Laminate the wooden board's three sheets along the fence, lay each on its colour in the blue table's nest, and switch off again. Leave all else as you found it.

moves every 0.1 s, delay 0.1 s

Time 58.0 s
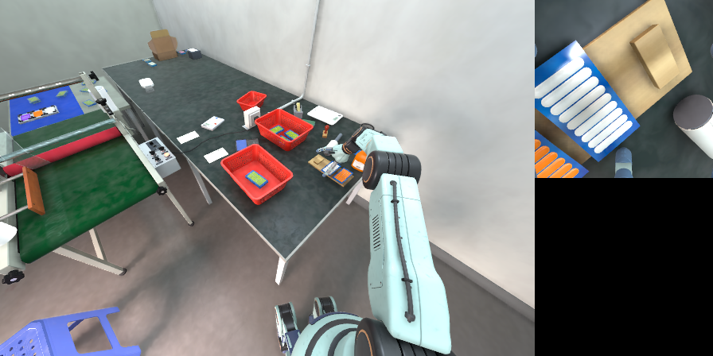C550 R582672423471590533535478591142t500418647i571541647m429541647e577584325 E493550

hold
hold
hold
hold
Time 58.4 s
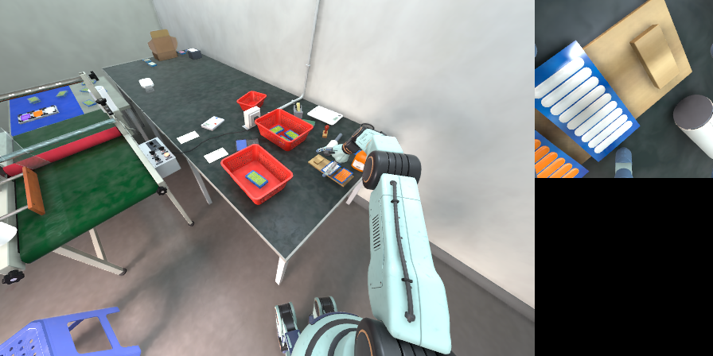C550 R582672423471590533535478591142t500418647i571541647m429541647e577584325 E493550

hold
Rt500501500i499499500m501500500
Rt500512500i490494500m511494500
Rt500512500
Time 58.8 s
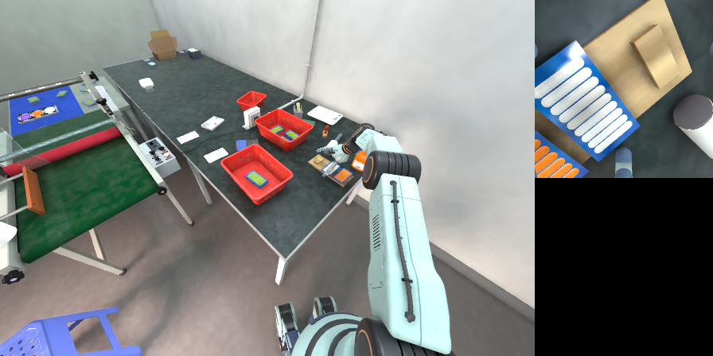C550 R582672423471590533535478591142t500419647i570540647m430540647e577584325 E493550

Rt500507500i496498500m505497500
Rt500498500m498501500
Rt500498500i501501500m499500500
hold
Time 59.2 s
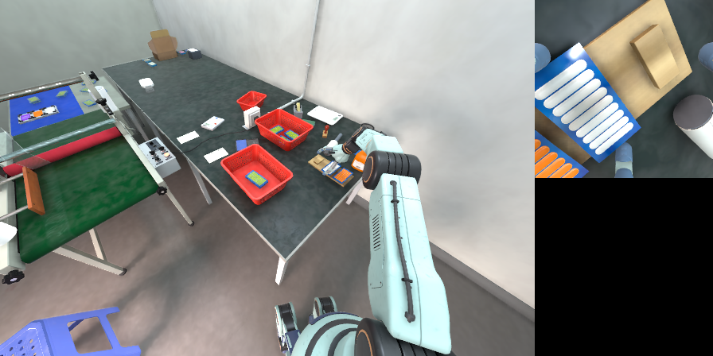C550 R582672423471590533535478591131t500427647i564537647m436537647e577584325 E493550

R500497500m501500500
R500492500t500504500i497498500m503499500
R500493500t500502500i500499500m501500500
Rt500502500i500500499
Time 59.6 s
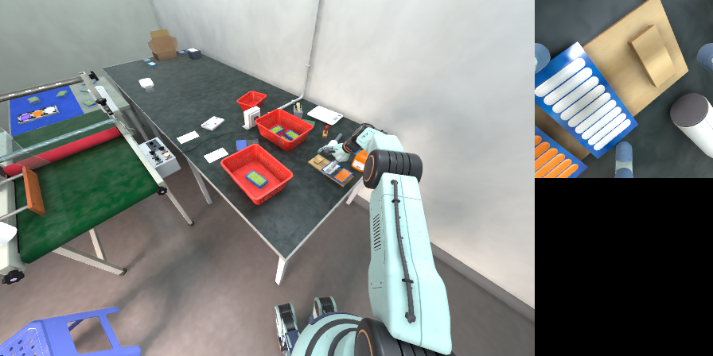C550 R582670423471590533535478591126t500429647i561536647m438536647e577583325 E493550

Ri500500499m500499500
R500500500t500501500i498499500m501499500
Ri499500500
Ri499499500
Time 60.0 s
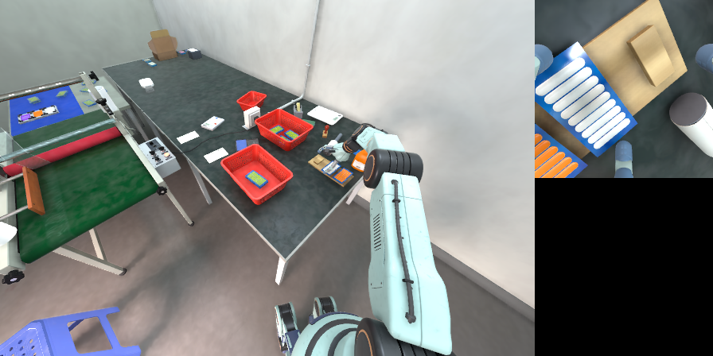C550 R582670423471590533535478591124t500430647i561535647m439535647e577582325 E493550

Ri498499500
hold
Rt500501500m501500500
Rt500501500i501500500
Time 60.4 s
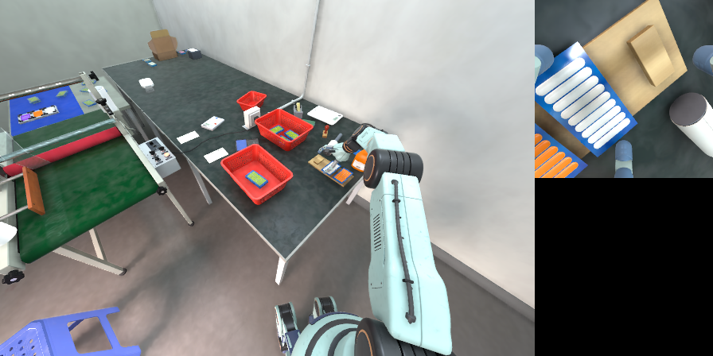C550 R582670423471590533535478591123t500431647i559534647m439535647e577582325 E493550

Rt500500499
Rt500499500
hold
hold
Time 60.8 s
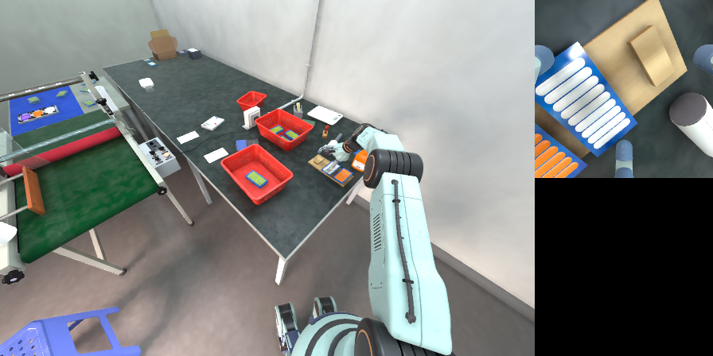C550 R582670423471590533535478591123t500431646i560534647m440535647e577582325 E493550

hold
hold
hold
hold
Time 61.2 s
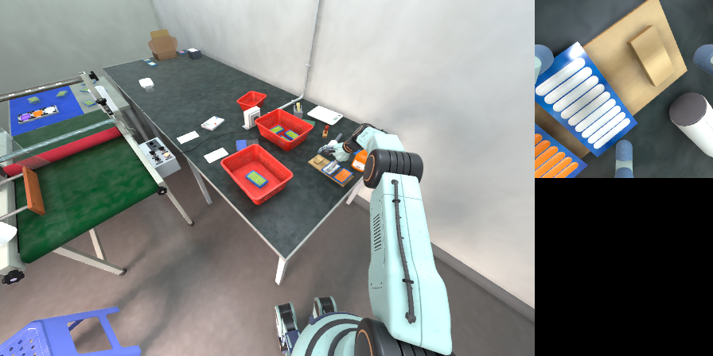C550 R582670423471590533535478591123t500430647i560534647m440535647e577582325 E493550

hold
hold
hold
hold
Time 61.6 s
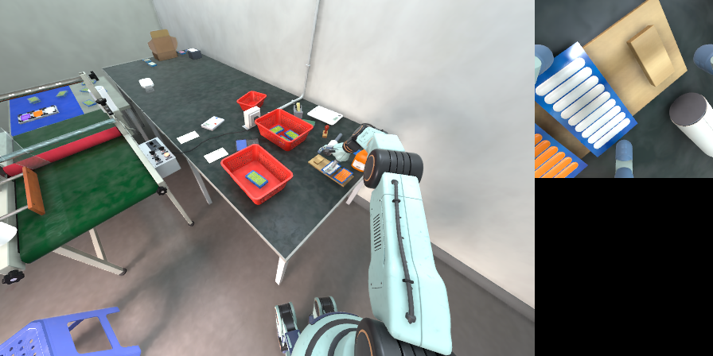C550 R582670423471590533535478591123t500430647i560534647m440535647e577582325 E493550

hold
hold
hold
hold
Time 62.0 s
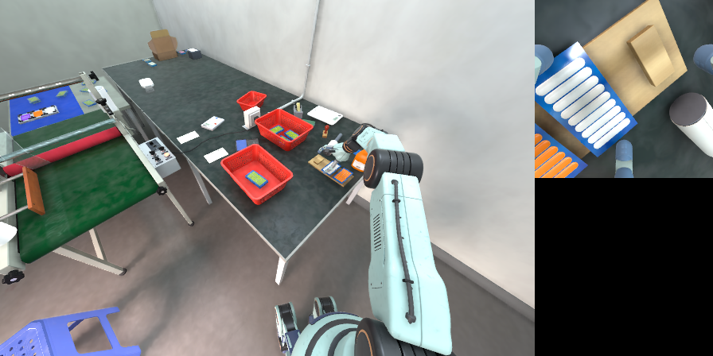C550 R582670423471590533535478591123t500430647i560534647m440535647e577582325 E493550

hold
hold
hold
hold
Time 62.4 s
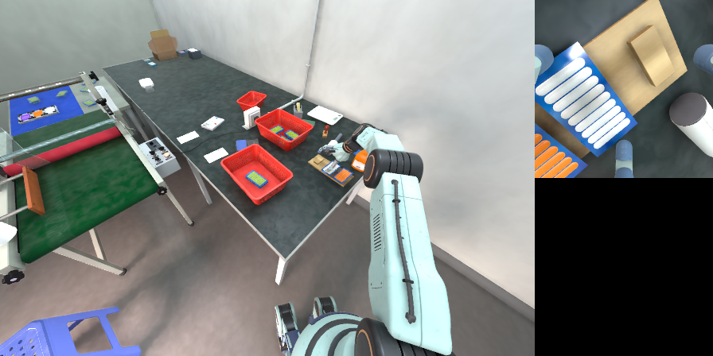C550 R582670423471590533535478591123t500430647i560534647m440535647e577582325 E493550

hold
hold
hold
Rt500491500i508505500m492504500
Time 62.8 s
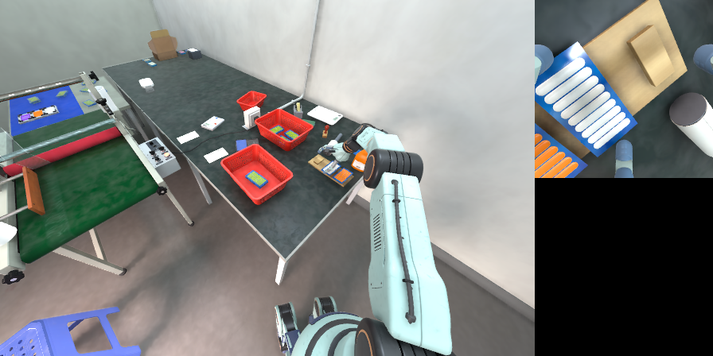C550 R582670423471590533535478591123t500430647i560534647m440535647e577582325 E493550

hold
hold
hold
hold
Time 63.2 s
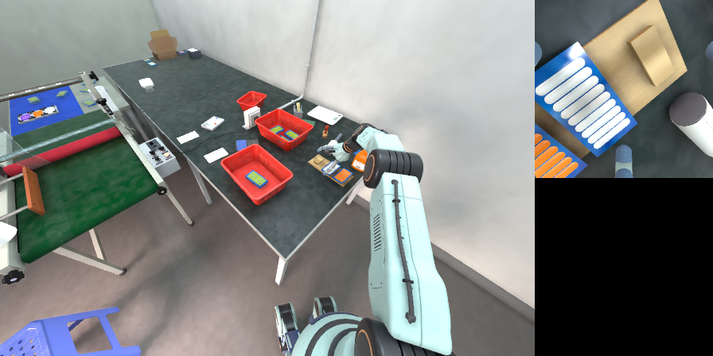C550 R582670423471590533535478591141t500421647i568539647m432539647e577582325 E493550

hold
R500501500
R500503501
R501505501500501500500
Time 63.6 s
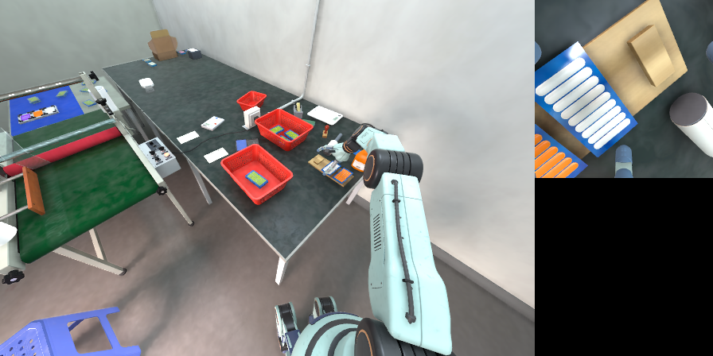C550 R582670423471590533535478591141t500421647i568539647m432539647e577582325 E493550

R501506501
R501505500
hold
R500500500
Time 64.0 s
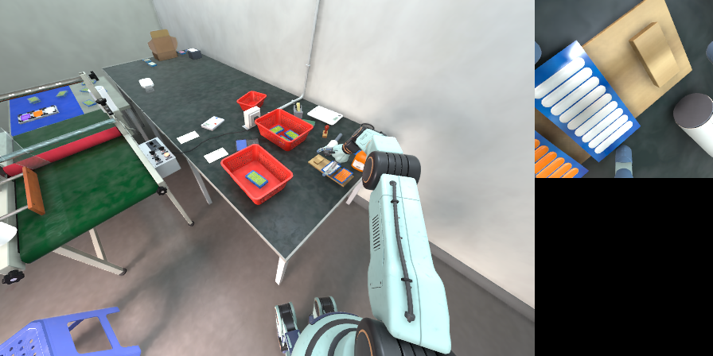C550 R583672423471590533535478591141t500421647i568539647m432539647e577584325 E493550

hold
hold
hold
hold
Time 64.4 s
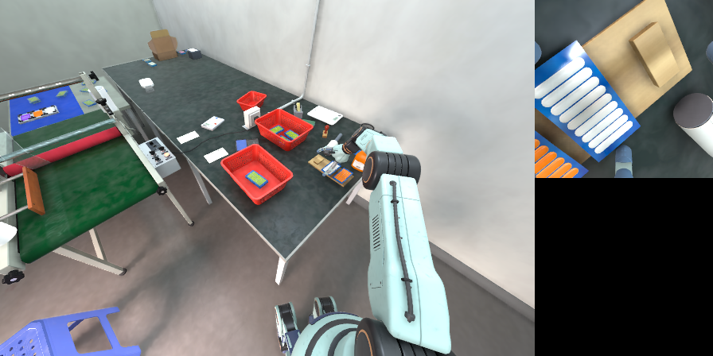C550 R583672423471590533535478591141t500421647i568539647m432539647e577584325 E493550

hold
Rt500505500i496498500m503498500
Rm504498500
Rt500505500i496498500
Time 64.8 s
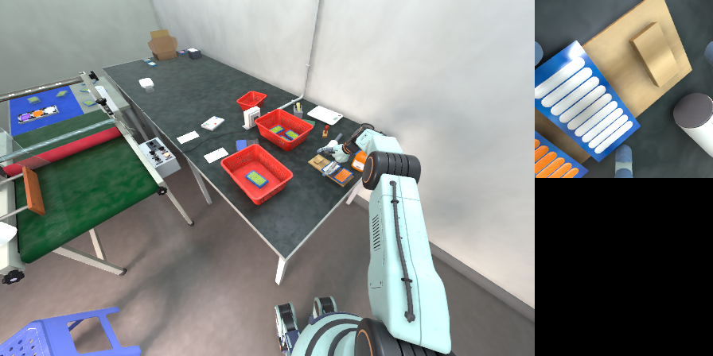C550 R583672423471590533535478591136t500424647i566538647m434538647e577584325 E493550

Rt500503500i496498500m503498500
Ri496498500m503498500
Rt500502500m503498500
Rt500503500
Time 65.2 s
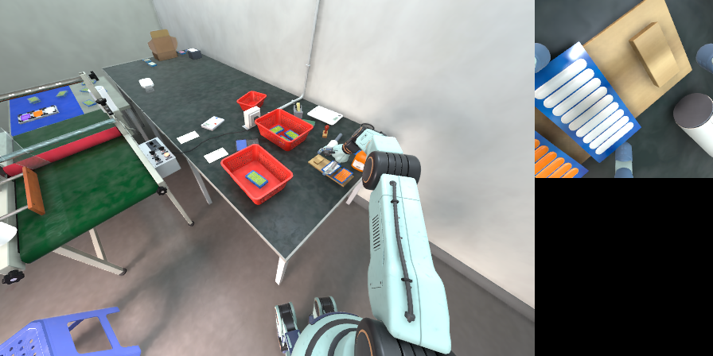C550 R583672423471590533535478591128t500428647i562536647m438536647e577584325 E493550

Rt500499500m500501500
Rm500501500
Rt500499500i498499500m501499500
Rt500501500
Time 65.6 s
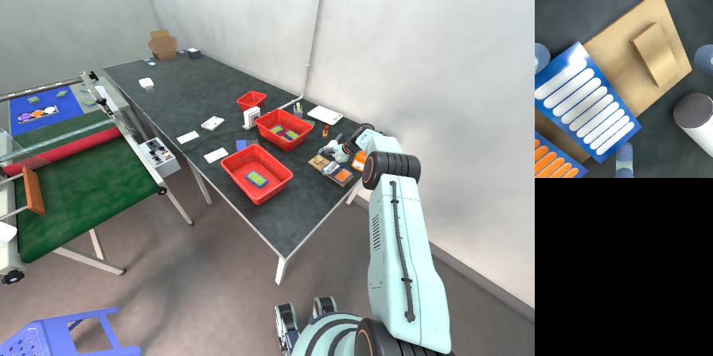C550 R583672423471590533535478591126t500427647i560535647m439536647e577584325 E493550

hold
Rt500502500m501499500
hold
Ri499499500m502499500
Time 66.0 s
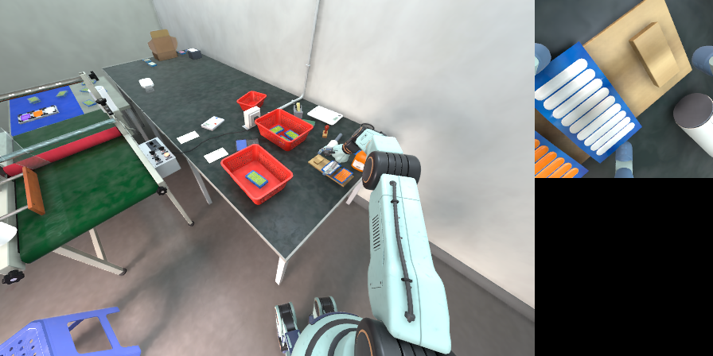C550 R583672423471590533535478591124t500429647i559534647m439535647e577584325 E493550

Rt500501500
Rt500501500
R500498500t500502500i499499500m501499500
R500493500
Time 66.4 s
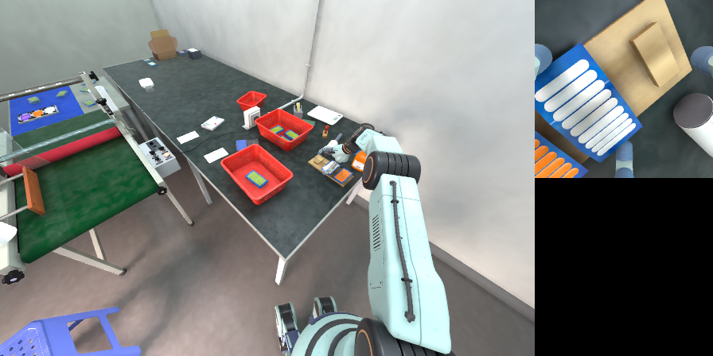C550 R583672423471590533535478591122t500429647i558533647m441535647e577584325 E493550

R500485500m501499500
R499478499i499500500
R496472496m501499500
R487470488500499500500t500501500
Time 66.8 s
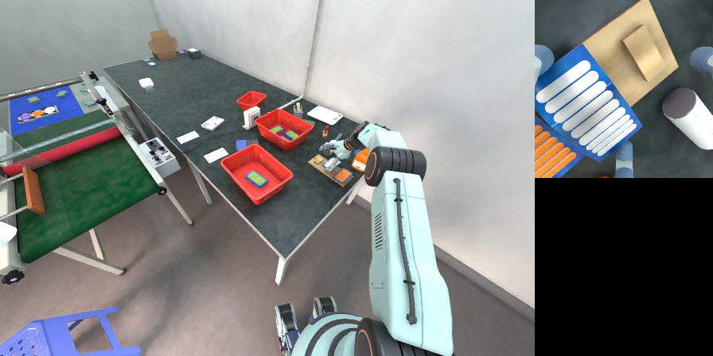C550 R582665423471590533536478591119t500431647i557533647m441534647e577580324 E493550

R478470479500498501500m501499500
R470471472500497501500i499499500
R467474468501496501500t500501500m501499500
R465476466501495501500
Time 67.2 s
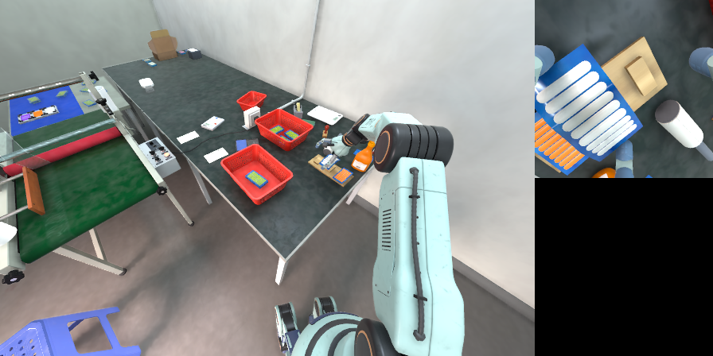C550 R572652413470589533533477592118t500431647i557533647m442534647e572560319 E493550

R463479464500496501500
R463482464499496501500
R462484464500495501500
R463487464500495501500
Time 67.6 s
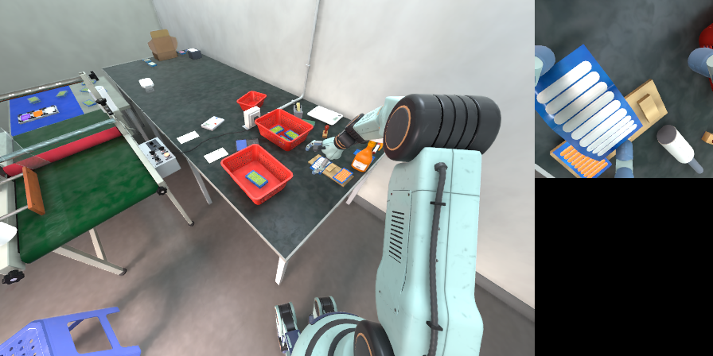C550 R556643397467589532527476593117t500432647i556532647m442534647e564540308 E493550

R462488464500496501500
R461489463500496502500
R462489464500496502500
R462489464500495501500
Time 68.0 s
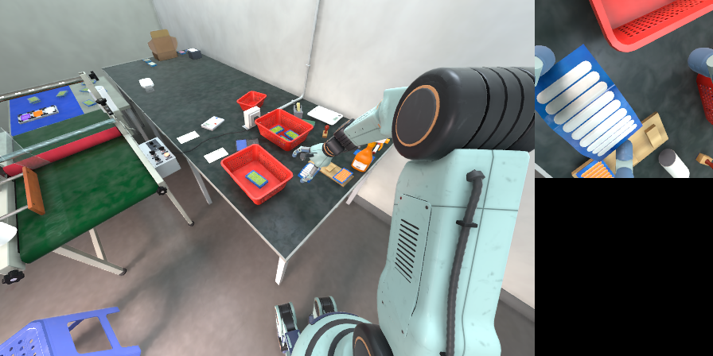C550 R539638381463588531522475594117t500432647i556532647m442534647e556528297 E493550

R461489463500495501500
R462489464500496501500
R465489467500496501500
R473491474500497501500
